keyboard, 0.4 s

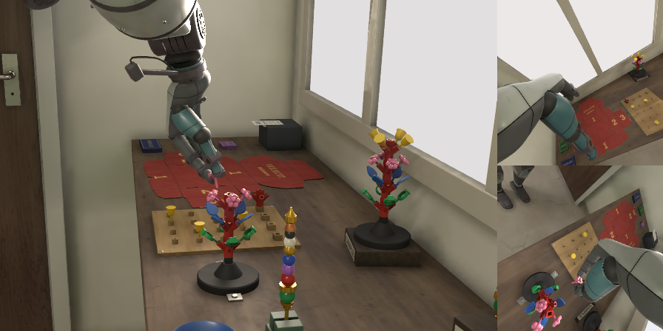R -55 304 1035, 52 81 -27, -34 49 80, 4, tips 21 41 153, 24 77 154, 9 56 79. L -212 -74 1423, 0 100 0, -97 0 -24, 119, tips 22 14 152, 30 -130 154, 6 -130 154. Camera 463, 1 27 96, 100 -2 0

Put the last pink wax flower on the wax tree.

R> d17 r11 s32 k5 e11 l2 x4
